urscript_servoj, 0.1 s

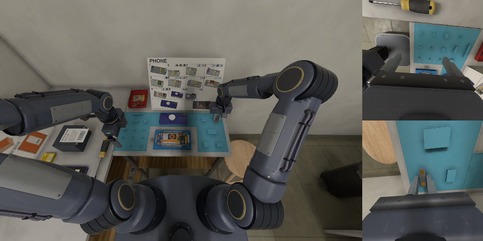R joints 1 44 1 93 -29 46 21, 508 -210 781, 0 0 -100, 1 100 0, 20. L joints 20 8 16 122 -29 52 -76, 347 272 886, 0 0 -100, 100 -1 0, 110. Torso joints 442. Base. Head 0 56. Camera 44 0 1444, 56 0 -83, 0 -100 0
servoj([0.0206, 0.7666, 0.0181, 1.6303, -0.5136, 0.8099, 0.3720]) # right
rq_move(209) # right
servoj([0.3441, 0.1440, 0.2758, 2.1324, -0.5033, 0.9042, -1.3346]) # left
rq_move(0) # left
set_torso([0.442])
set_base([0.000, 0.000, 0.0000])
set_head([-0.0001, 0.9767])

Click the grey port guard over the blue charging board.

rq_move(255) # right
set_base([0.000, 0.000, -0.0002])
